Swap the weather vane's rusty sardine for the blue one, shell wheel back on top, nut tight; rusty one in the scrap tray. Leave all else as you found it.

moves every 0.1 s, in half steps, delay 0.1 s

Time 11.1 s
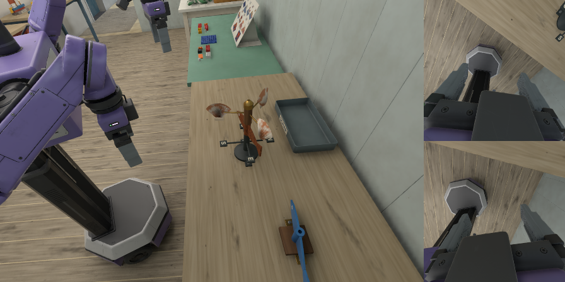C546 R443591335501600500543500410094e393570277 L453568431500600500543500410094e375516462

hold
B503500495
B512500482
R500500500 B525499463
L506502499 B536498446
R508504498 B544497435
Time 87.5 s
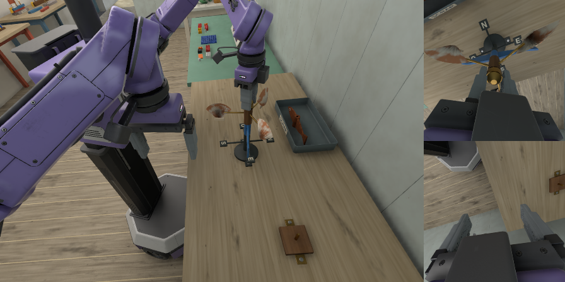C546 R471580320501600500599499489094e414557267 L520596377500600500440500420028e496525456

L498502501500664500500
L498502501500664500500e538566513
L500502500500664500500
L500502500500664500500e532566506
L501502502500662500500
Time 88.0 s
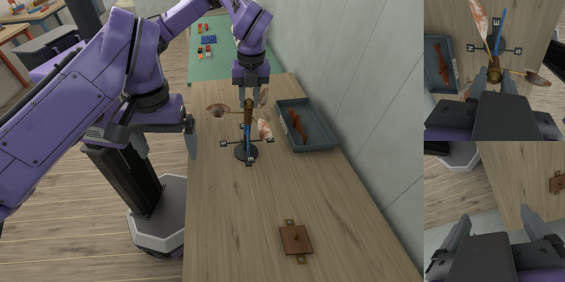C546 R471580319501600500599499489094e414557267 L520596376500600500405500530028e505540459

L501502502500662500500e526566503
L501502502500662500500
L501502502499664498500e521568496
L501502502499664498500
L500502500499664498500e516570492
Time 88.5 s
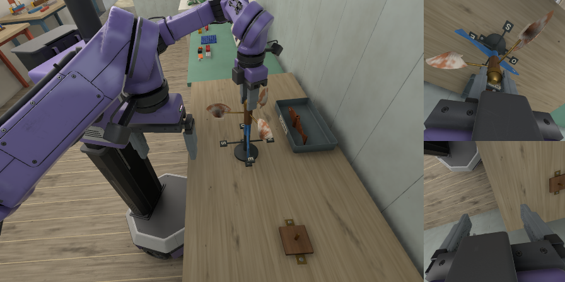C546 R471580319501600500599499489094e414557267 L520596377500600500474500597028e508550459

L500502500500664500500
L500502500500664500500e511570486
L500502500500664500500
L500502500500664500500
L500500500500664500500e503546487
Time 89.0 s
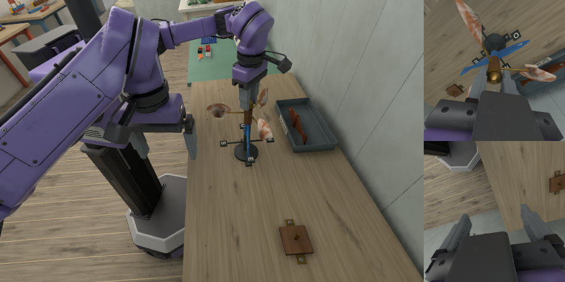C546 R471580319501600500599499489094e414557267 L520596377500600500576500565028e511563457

L500500500500664500500e502538490
L500500500500658500500
L500500500500632500500
L500500500500600500511
L500500500500560500500
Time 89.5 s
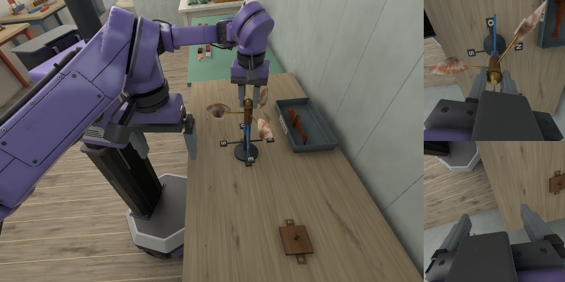C546 R471580319501600500599499489094e414557267 L520596377500600500593500464028e511571455

L500500500500530500500
hold
hold
hold
L498500501500454500500
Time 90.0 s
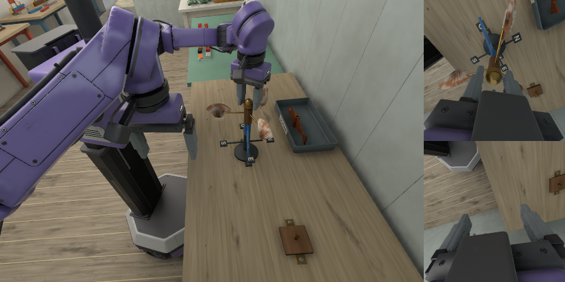C546 R471580320501600500599499489094e414557267 L520596377500600500580500440039e511573454

L498500501500406500500
L500500500500368500500e500450518
L500498500498352501500
L500498500498350501500e496448520
L500498500498348501500
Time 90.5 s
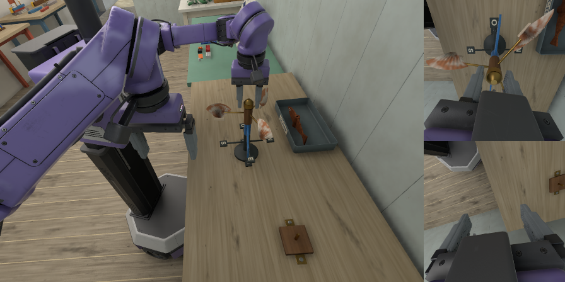C546 R471580320501600500599499489094e414557267 L520596377500600500600500494039e511567456

L500500500500348500500
L500500500500348500500e490440512
L500500500500348500500
L501500502500348500500e486444507
L501500502500348500500
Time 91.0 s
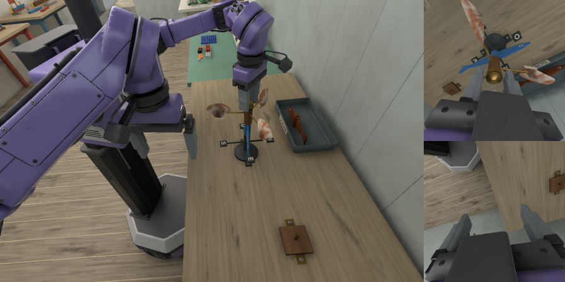C546 R471580320501600500599499489094e414557267 L520596377500600500555500583039e510555459

L501498502500348500500e483446502
L500498500500348500500
L500498500500348500500
L500500500500346500500e475440495
L500498500500346500500
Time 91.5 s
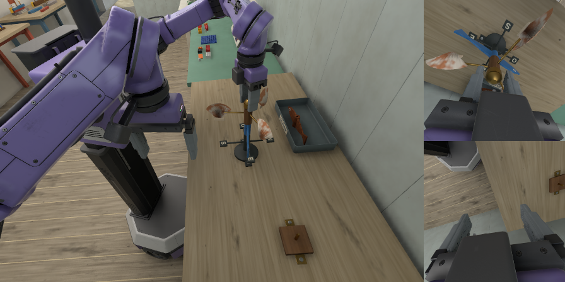C546 R471580320501600500599499489094e414557267 L520596377500600500456500590039e506543460

L500500500500348500500e471446492
L500498500500348500500
L501500502500348500500e467446487
L500498500500348500500
L501500502500348500500e462446483
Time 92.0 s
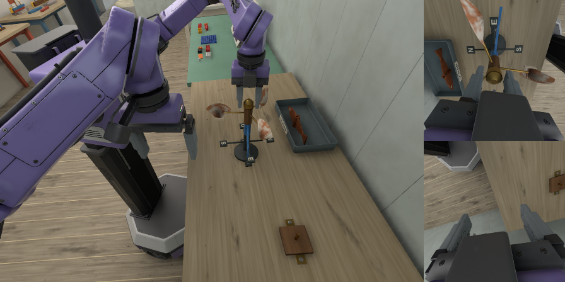C546 R471580320501600500599499489094e414557267 L520596377500600500400500506039e500531458

L500498500500348500500
L501500502500348500500e456450475
L500498500500348500500
L500500500500348500500e451454469
L500498500500348500500
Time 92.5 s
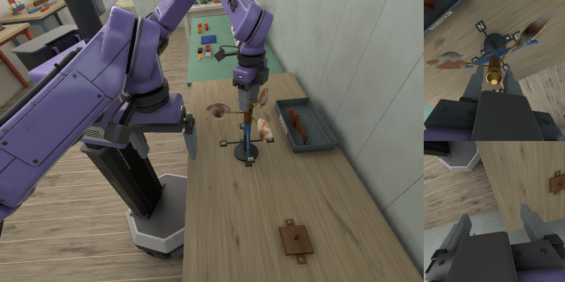C546 R471580320501600500599499489094e414557267 L520596377500600500445500417039e491521453

L500500500500348500500
L501498502500348500500e444460459
L501498502499348498500
L500498500499352498500e445472458
L500500500500374500500
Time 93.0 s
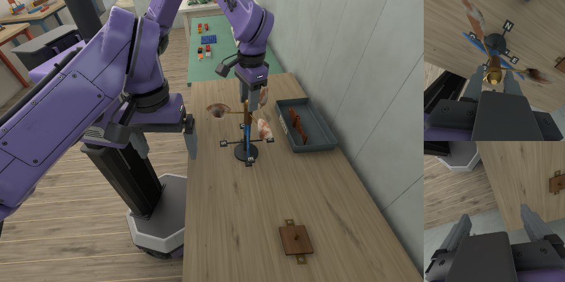C546 R471580320501600500599499489094e414557267 L520596377500600500545500410039e480512445

L500500500500404500461
L501500502500442500500
hold
L501500502
hold
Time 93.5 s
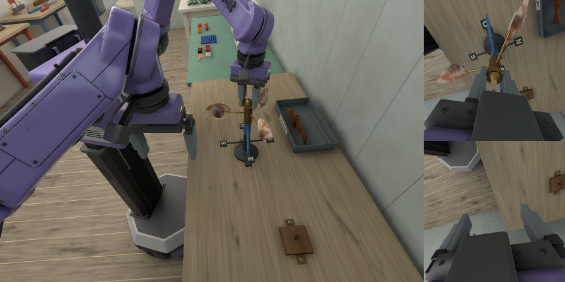C546 R471580319501600500599499489094e414557267 L520596377500600500589500455029e473509439

hold
L501500502500546500500
L501500502500594500500
L501500502500634500500e555522547
L501500502500648500500
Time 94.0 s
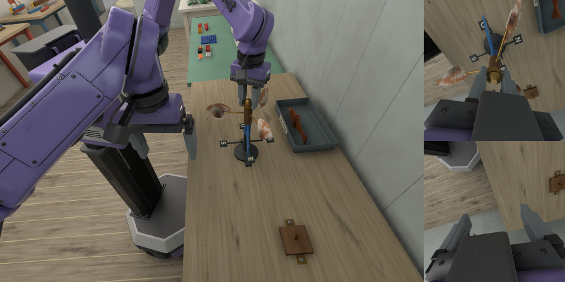C546 R471580319501600500599499489094e414557267 L520596377500600500580500440029e475510441

L501500502500650500500e563536551
L501500502500652500500
L501500502500652500500
L501500502500652500500e555548539
L501500502500652500500
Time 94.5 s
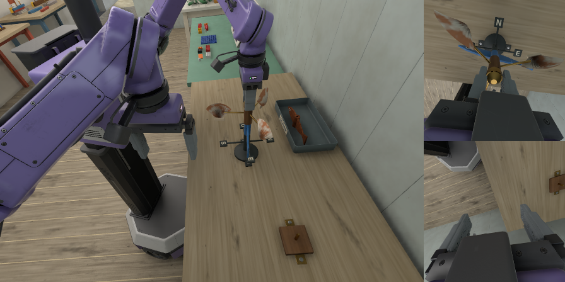C546 R471580319501600500599499489094e414557267 L520596377500600500490500401029e487516450

L501500502500652500500
L501500502500652500500e548556530
L501500502500652500500
L501500502500652500500
L501500502500652500500e538558519
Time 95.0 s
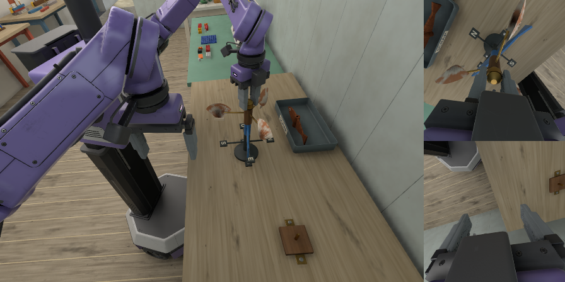C546 R471580319501600500599499489094e414557267 L520596377500600500409500459029e496527456

L501500502500652500500
L501500502500652500500e536562513
L501500502500652500500
L501500502500652500500e529562508
L501500502500652500500
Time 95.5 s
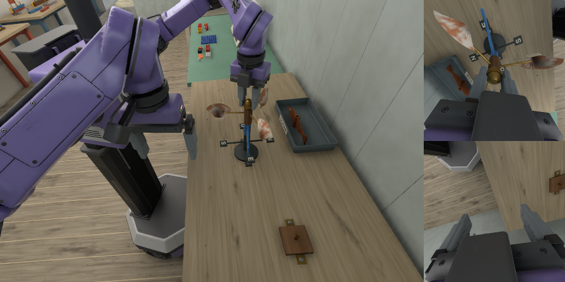C546 R471580319501600500599499489094e414557267 L520596377500600500419500558029e504538459

L501500502500652500500e523562502
L501500502500652500500
L501500502500652500500e520560495
L501500502500652500500
L500500500500652500500e516564492
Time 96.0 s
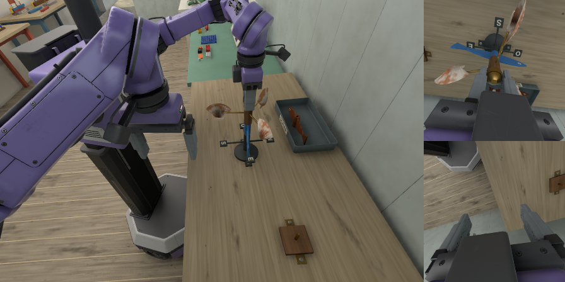C546 R471580319501600500599499489094e414557267 L520596377500600500510500600029e508550460

L500500500500654500500
L500500500500654500500
L500500500500654500500e508562485
L500500500500652500500
L500500500500652500500
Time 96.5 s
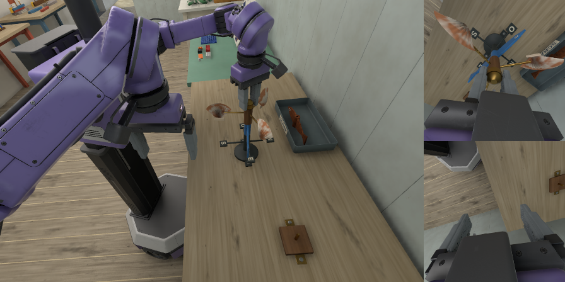C546 R471580319501600500599499489094e414557267 L520596377500600500591500541029e511561458

L500500500500648500500e503558483
L500500500500626500500
L500500500500596500510
L500500500498558501500
L497500499498530501500
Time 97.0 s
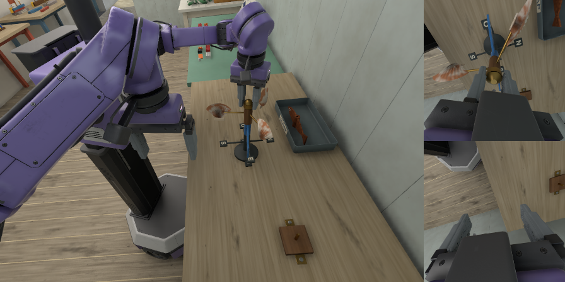C546 R471580319501600500599499489094e414557267 L520596377500600500587500451039e511572455

hold
L497500499
hold
hold
L500500500500454500500
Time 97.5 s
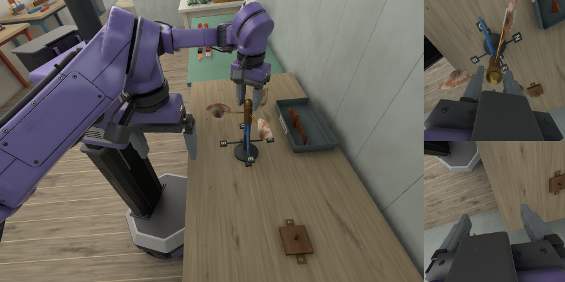C546 R471580320501600500599499489094e414557267 L520596377500600499580500440039e511573454

L500500500500406500500e501468511
L500498500500366500500
L500500500500352500500
L500500500500350500500e496442515
L500500500500348500500
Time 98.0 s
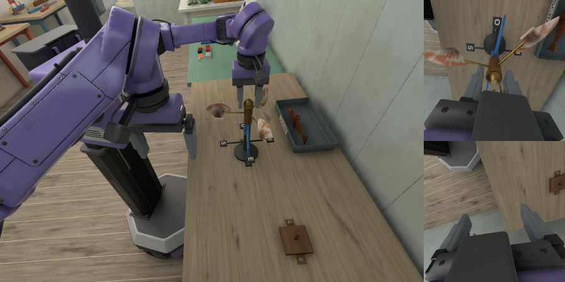C546 R471580320501600500599499489094e414557267 L520596377500600500600500505039e511567456

L501498502500348500500e492444515
L500498500500348500500
L500498500500348500500e487442511
L500500500500348500500
L501500502498348501500e484442508
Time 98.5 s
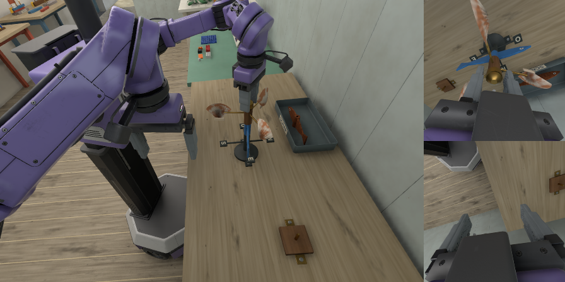C546 R471580320501600500599499489094e414557267 L520596377500600500546500589039e509555459

L501500502500348500500
L501498502500348500500e481444503
L500498500500348500500
L500498500500348500500e476444496
L500500500500348500500
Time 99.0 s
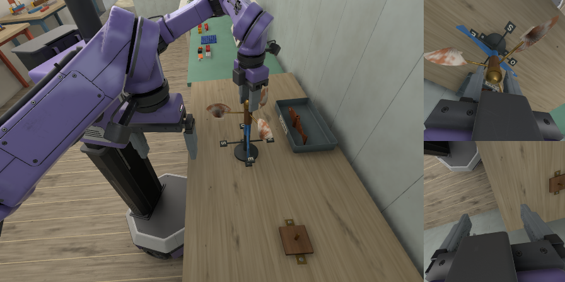C546 R471580320501600500599499489094e414557267 L520596377500600500446500584039e506543460

L498500501500348500500e471444492
L500498500500348500500
L500498500500348500500e467446487
L500500500500348500500
L500500500500346500500e462448481
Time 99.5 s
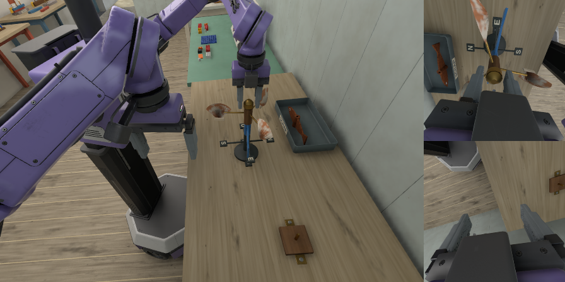C546 R471580320501600500599499489094e414557267 L520596377500600500400500496039e500531458

L500500500500346500500
L501498502500348500500
L501498502500348500500e453450472
L501498502500348500500
L500500500500348500500
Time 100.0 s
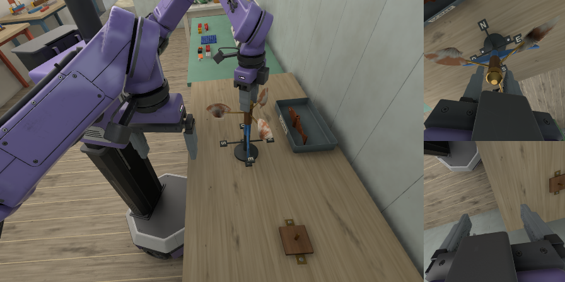C546 R471580320501600500599499489094e414557267 L520596377500600500454500411039e491521453

L500500500500348500500e446458460
L500498500500348500500
L500498500500348500500
L501498502500352500500e444470454
L501500502499374498500
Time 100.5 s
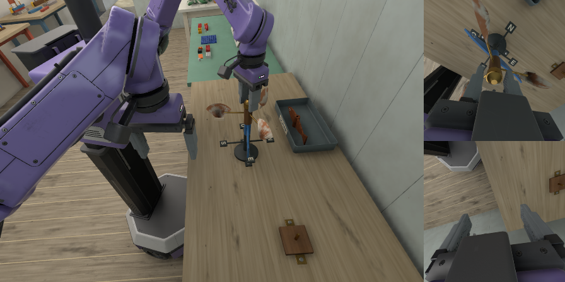C546 R471580320501600500599499489094e414557267 L520596377500600500554500416039e480512445

L500500500499404498461
L500500500500442500500
hold
hold
hold
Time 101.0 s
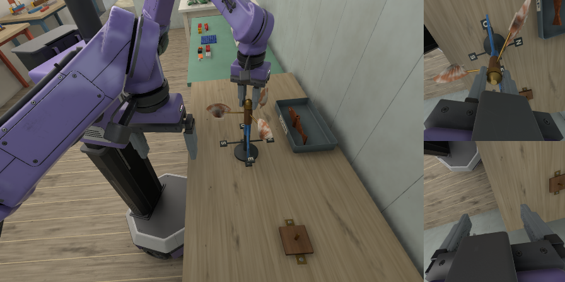C546 R471580320501600500599499489094e414557267 L520596377500600500589500455029e473509439

hold
L500500500500548500500e521508521
L500500500500594500500
L500500500500634500500
L500500500500646500500e561530550
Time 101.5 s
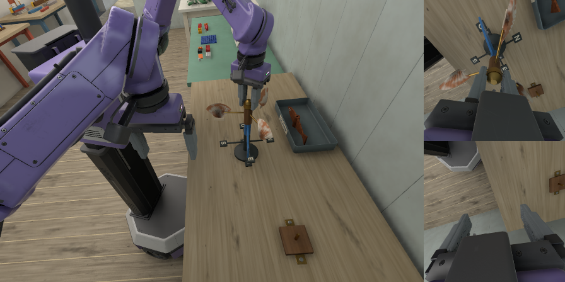C546 R471580319501600500599499489094e414557267 L520596377500600500574500433029e475510441

L500500500500652500500
L498500501500652500500
L498500501500652500500e558544545
L498500501500652500500
L498500501500652500500
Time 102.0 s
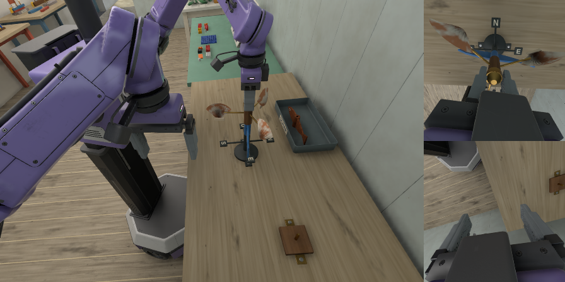C546 R471580319501600500599499489094e414557267 L520596377500600500480500402029e486516450

L498500501500652500500e552554532
L499500503500652500500
L499500503500652500500e547560526
L499500503500652500500
L499500503500652500500e540560518
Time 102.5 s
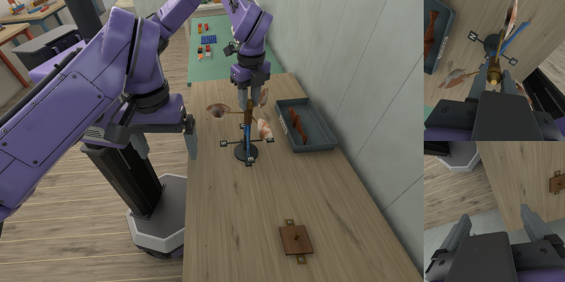C546 R471581319501600500599499489094e414557267 L520596376500600500405500469029e497527456

L499500503500652500500
L501500502500652500500e535560512
L501500502500652500500
L501500502500652500500e528562506
L501500502500652500500
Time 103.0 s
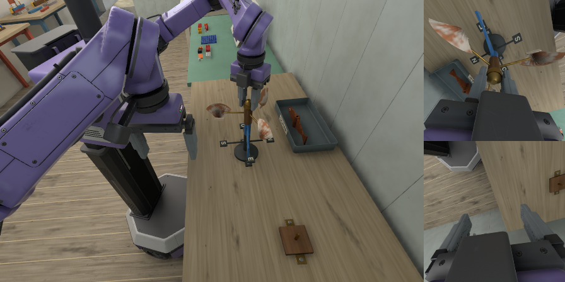C546 R471580319501600500599499489094e414557267 L520596376500600500425500566029e504538459

L501500502500652500500e523562502
L501500502499652498500
L501500502499652498500e520562499
L501500502499654498500
L503500501500654500500e515564495
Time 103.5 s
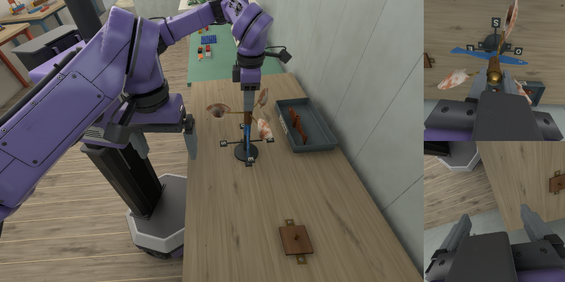C546 R471580319501600500599499489094e414557267 L520596377500600500520500598029e508550460

L503500501500654500500
L502500499500652500500e511562486
L502500499500652500500
L502500499500652500500e506564486
L500500500498652501500
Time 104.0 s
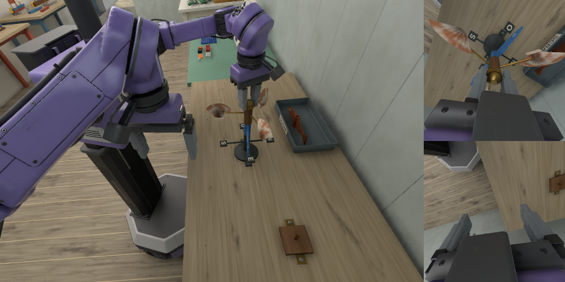C546 R471580320501600500599499489094e414557267 L520596377500600500595500532029e511562458

L500500500498648501500
L500500500498626501500
L500500500498596501510e499542485
L500500500498558501500
hold
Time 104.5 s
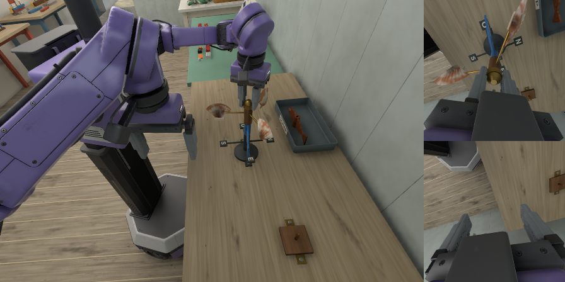C546 R471580319501600500599499489094e414557267 L520596377500600500585500447039e511572455

L499502498500510500500
hold
L497500499
hold
hold
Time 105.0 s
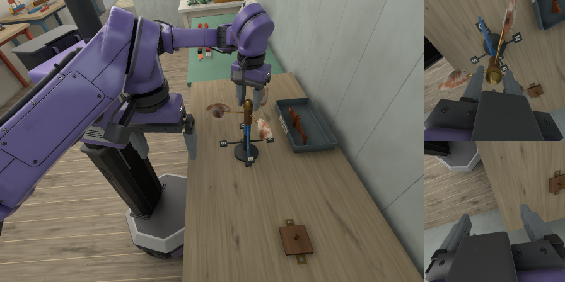C546 R471580319501600500599499489094e414557267 L520597377500600500580500440039e511574454

hold
hold
L500500500500454500500
L500500500500408500500
L500500500500368500500e500448522
L500498500500352500500
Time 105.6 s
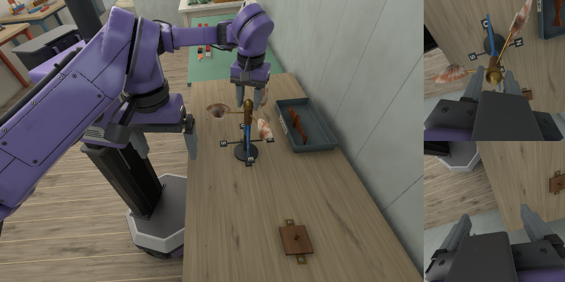C546 R471580320501600500599499489094e414557267 L520597377500600500593500464039e511572455

L500498500500348500500e496442515
L500498500500348500500
L500500500500348500500
L500500500500348500500e490442512
L500500500500348500500
